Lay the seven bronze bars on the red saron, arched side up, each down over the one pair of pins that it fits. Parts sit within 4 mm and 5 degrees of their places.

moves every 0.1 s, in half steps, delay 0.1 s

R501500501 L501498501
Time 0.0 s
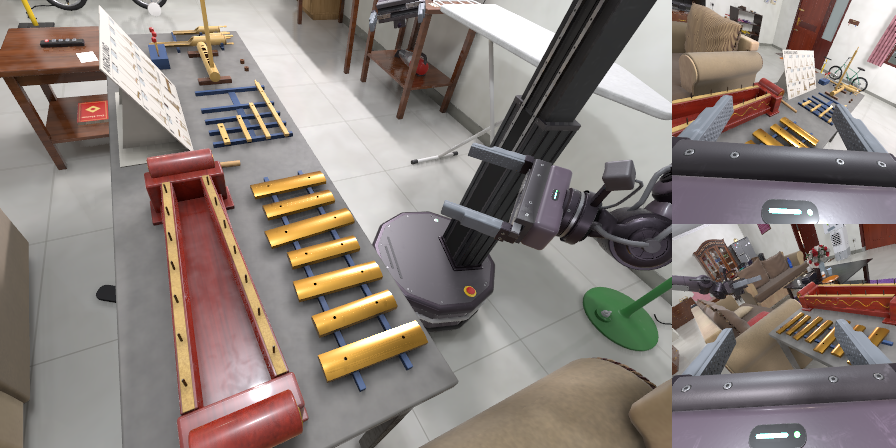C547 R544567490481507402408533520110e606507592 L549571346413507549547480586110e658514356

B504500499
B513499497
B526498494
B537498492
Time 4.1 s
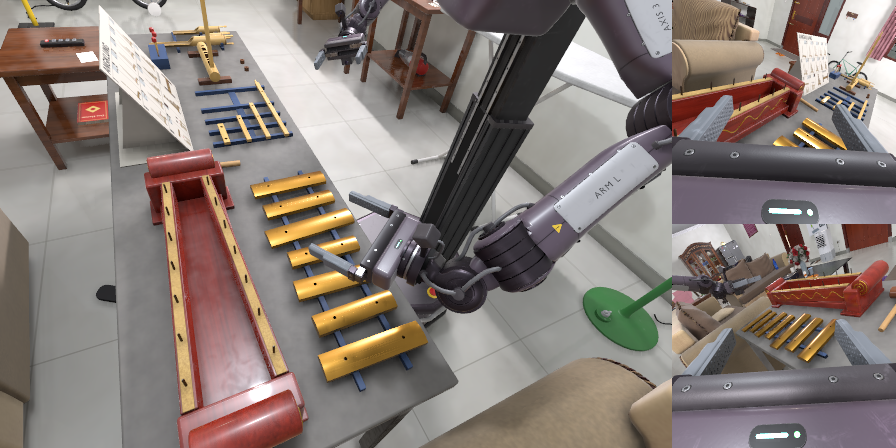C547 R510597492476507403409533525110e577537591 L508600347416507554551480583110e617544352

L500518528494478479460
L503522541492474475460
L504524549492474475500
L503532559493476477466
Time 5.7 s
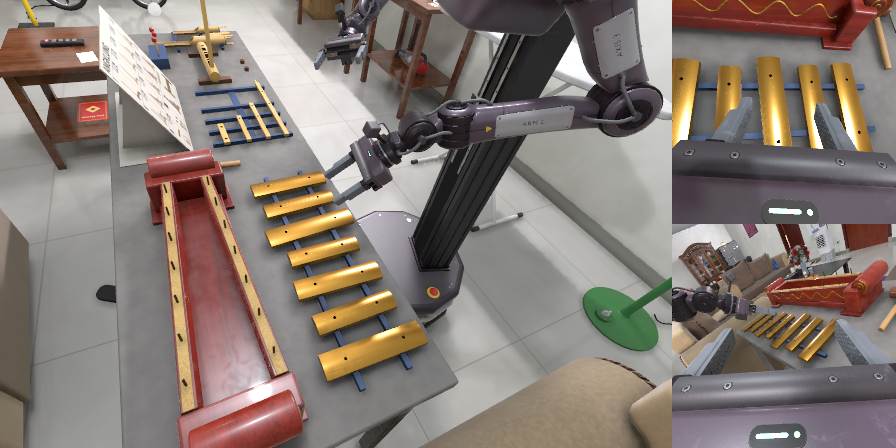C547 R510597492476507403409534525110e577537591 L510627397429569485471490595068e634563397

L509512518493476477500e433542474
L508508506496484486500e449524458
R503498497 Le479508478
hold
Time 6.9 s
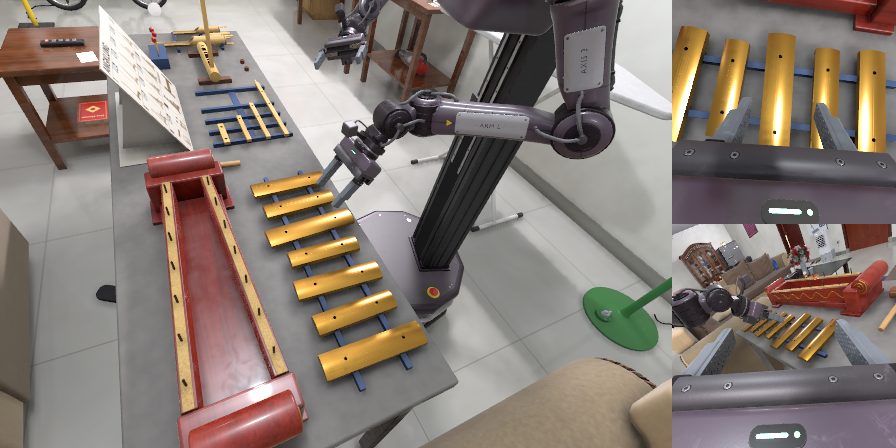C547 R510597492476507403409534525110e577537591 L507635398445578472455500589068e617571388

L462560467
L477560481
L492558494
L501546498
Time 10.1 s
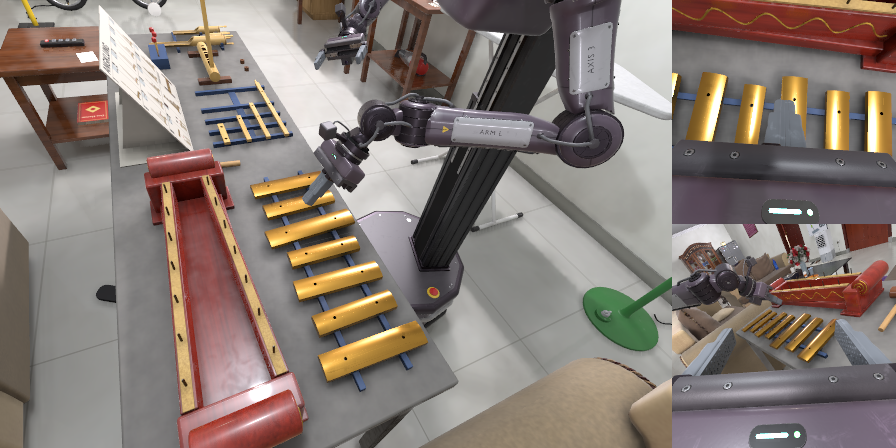C547 R510597492476507403409534525110e577537591 L497626384445579473456500590000e614570379

L516510515500500500540
L530520532500500500540
L540528543500498500540
L543530545500498500540e495492478
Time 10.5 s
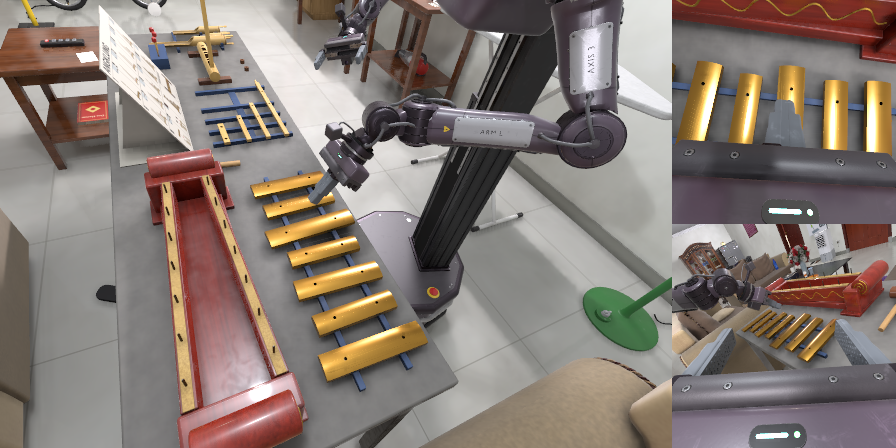C547 R510597492476507403409534525110e577537591 L501629389445579473455500590000e614569378

L537526537499500502540e492494481
L525520526499500502540e497500497
L514510514500498500535e499502504
hold
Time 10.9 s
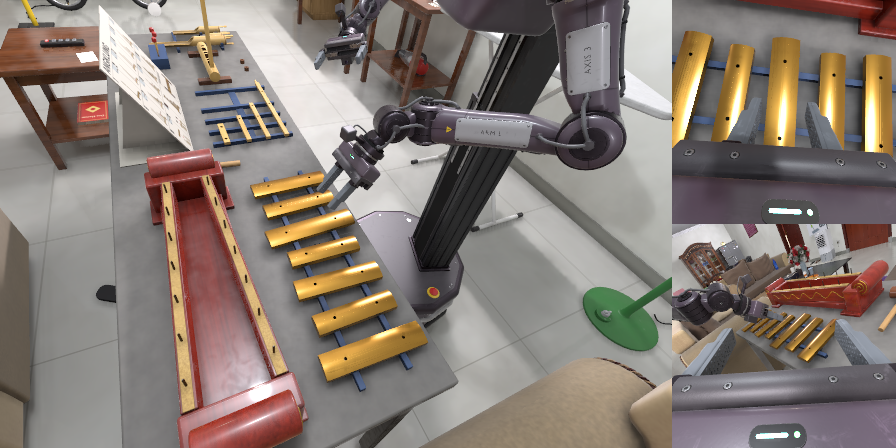C547 R510597492476507403409534525110e577537591 L508635396445579472455500589055e613568376

hold
hold
L492516494
L482534488
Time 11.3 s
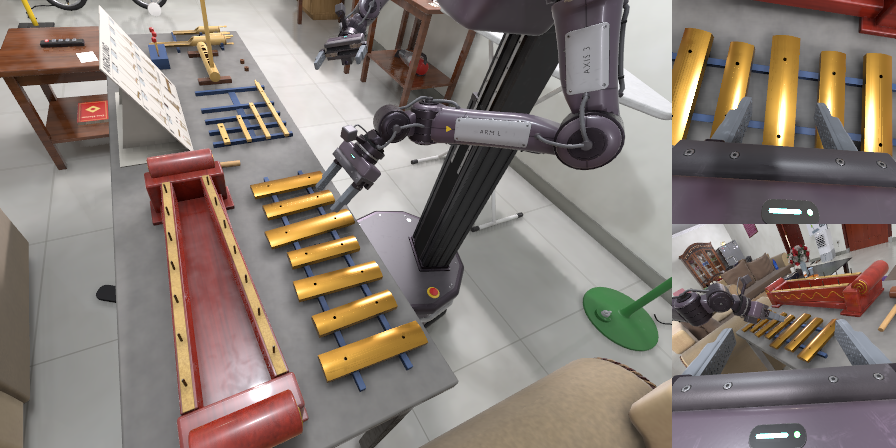C547 R510597492476507403409534525110e577537591 L507635396445579472454500589068e613568376

L473550483502502501500
L468558479
L473560483
L480556486e477518522
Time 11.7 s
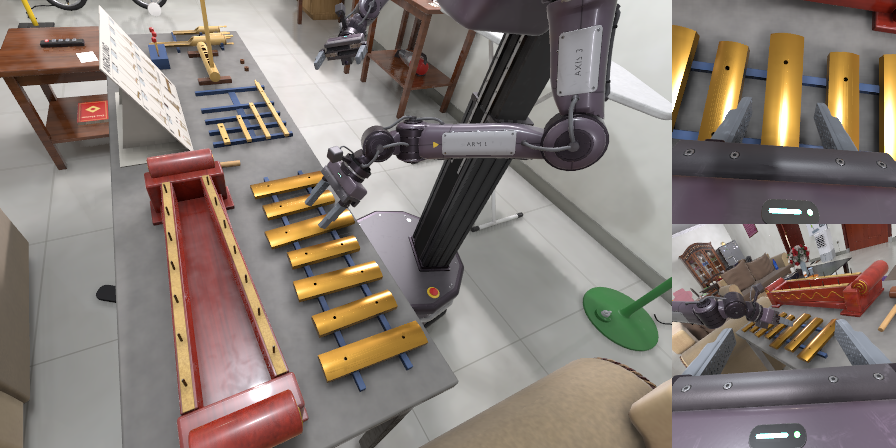C547 R510597492476507403409534525110e577537591 L501647392444578472455500589068e609571378

L491544492
L498532499
L503516500500500500500
L503504500
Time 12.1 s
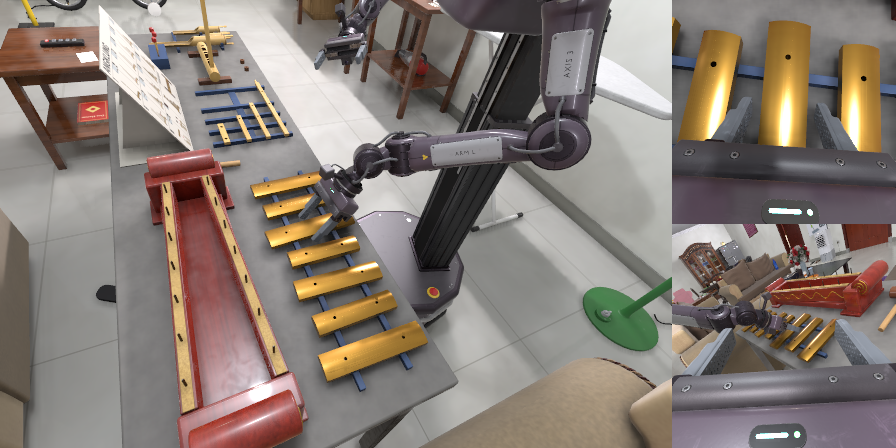C547 R510597492476507403409534525110e577537591 L499656391444578472455500589068e605574382

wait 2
L503498500500500500460
L503498500500500500460
L503500500500500500460
L501500498500500500460
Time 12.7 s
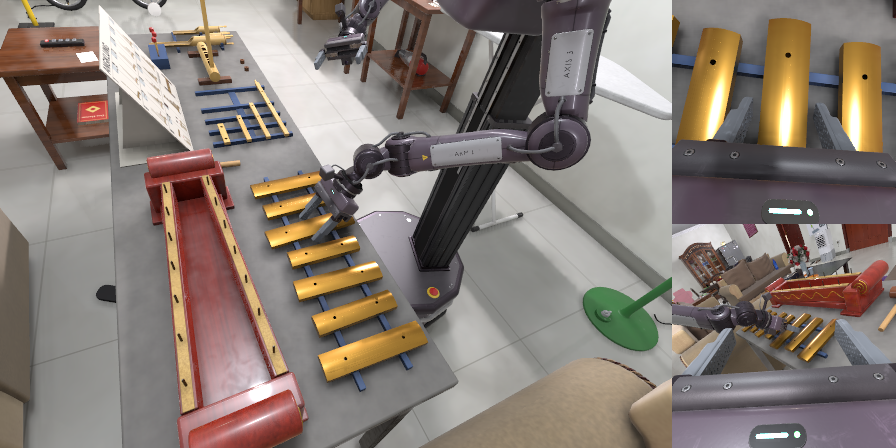C547 R510597492476507403409534525110e577537591 L499656391445579472455500589059e605574382

L500500500500500500460
L501500498500500500490
L501488498500500500490
L501466498500500500490
L498436499
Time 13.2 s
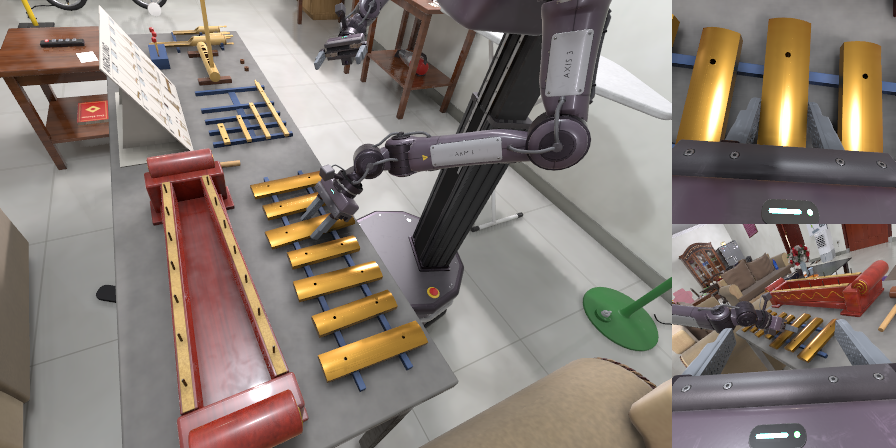C547 R510597492476507403409534525110e577537591 L499656391445579472455500589050e605574382

L497412497e516486480
L498392493e519482477
L494386479e517478473
L486396457e518480478
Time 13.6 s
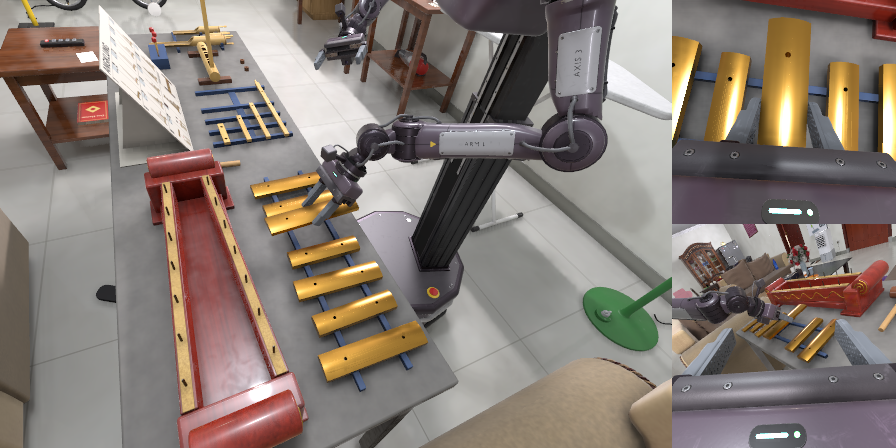C547 R510597492476507403409534525110e577537591 L499640390446579473455500589050e609570377

L479416431500502503500
L472440410
L471464399
L474482396497500503500e482518522
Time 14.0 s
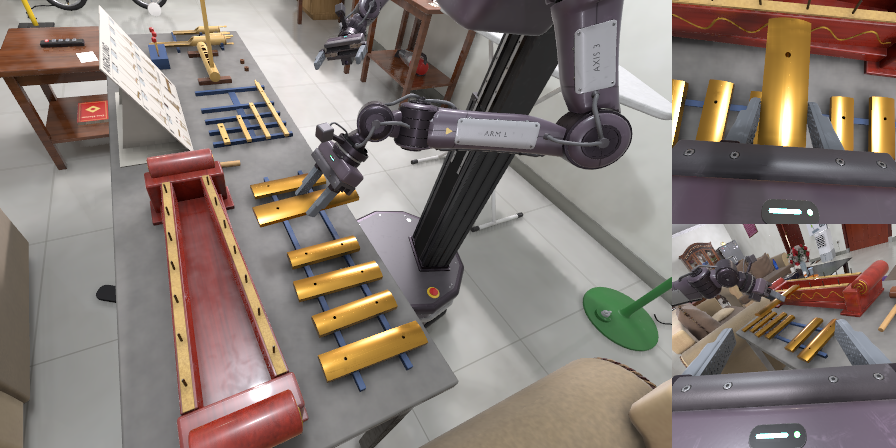C547 R510597492476507403409534525110e577537591 L495624377445580474456500590050e613568377

L474486396e470518512
L474490396e460514498
L474488396499500502500e452508487
L474490396e449502477
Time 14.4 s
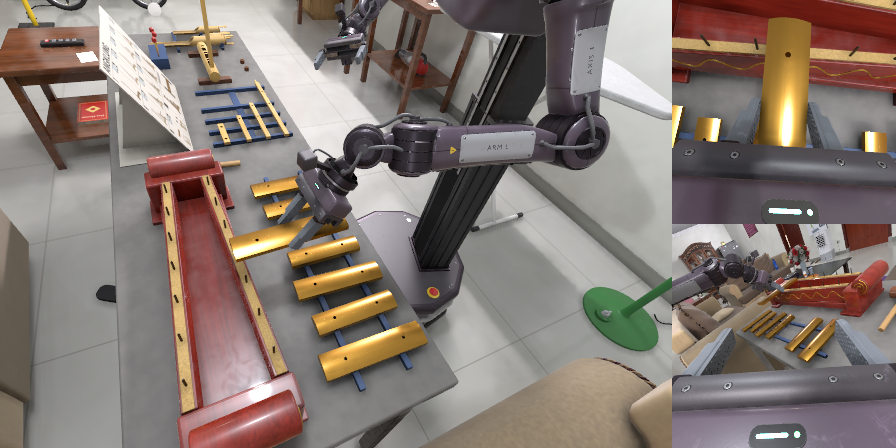C547 R510597492476507403409534525110e577537591 L488623354445579474457500590050e607572379

L474490396499502502500e446498469
L475490397e444492465
L475488397e443486462
L474486399497500503500e440480459
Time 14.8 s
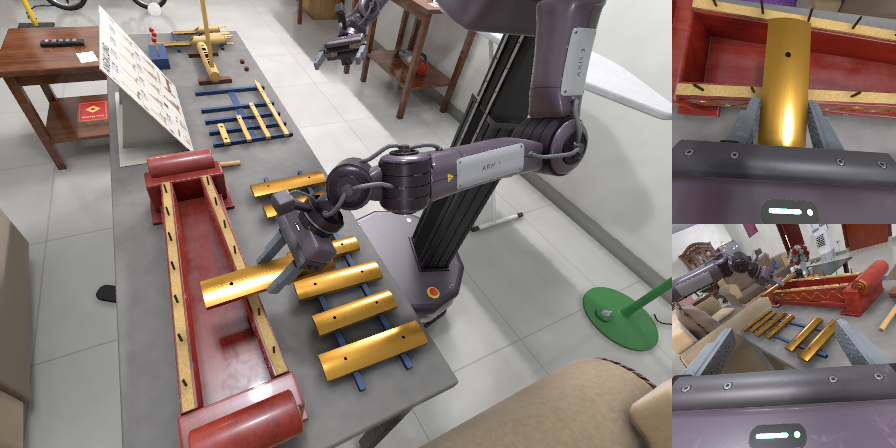C547 R510597492476507403409534525110e577537591 L482623331445579475458499591050e595572373

L475486400e439474458
L476488409e439472461
L482490421497500500500e442472466
L487494440
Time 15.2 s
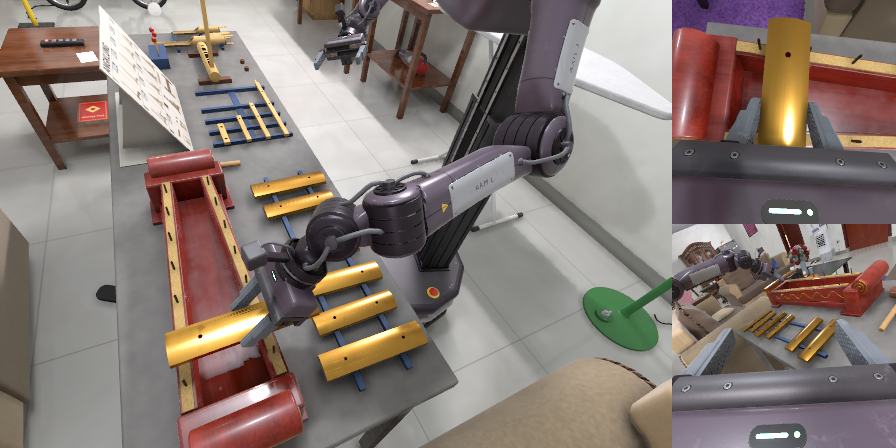C547 R510597492476507403409534525110e577537591 L475623309444579475459499591050e582567365

L492496460
L498496477
hold
hold
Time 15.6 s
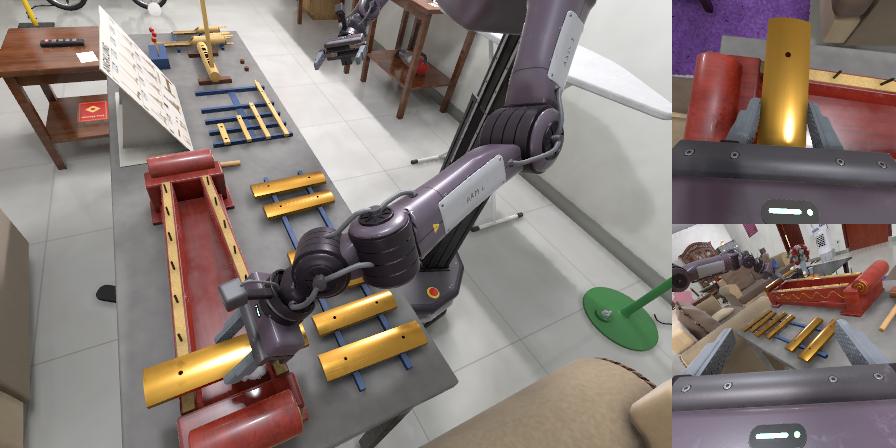C547 R510597492476507403409534525110e578537591 L472625298444579475459499591050e574562361

hold
hold
hold
hold
L503486505
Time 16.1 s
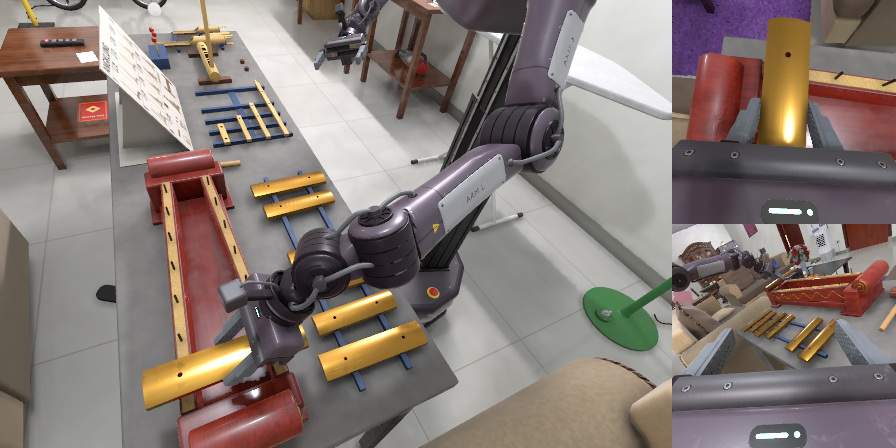C547 R510597492476507403409534525110e578537591 L472625298444579475459500591050e574562360

hold
hold
hold
hold
L500498503500502503500
